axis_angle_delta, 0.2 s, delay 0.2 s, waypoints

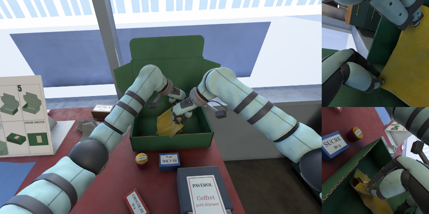R 604 7 902, 21 3 -98, -17 99 0, 0, tips 12 33 103, 14 45 104, 5 38 53. L 711 23 901, 41 6 -91, -17 99 -1, 0, tips 13 -33 103, 14 -46 105, 5 -38 53. Base. Head 8 24. Camera 219 13 1275, 78 13 -62, 13 -99 -3

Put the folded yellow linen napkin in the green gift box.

right position: 0.5 -3.1 -2.9; rotation: 0.92 0.39 0.01 0.3; thumb: 0.1 0.5 -0.2; index: 0.1 -0.5 -0.2; middle: 0.0 -0.1 0.1
left position: 0.5 -3.0 -2.8; rotation: 0.04 1.00 0.02 1.1; thumb: 0.0 -0.4 -0.1; index: 0.1 0.5 -0.2; middle: 0.0 0.0 0.0
base: 0.0 -0.1 0.0
head: 0.0 0.1
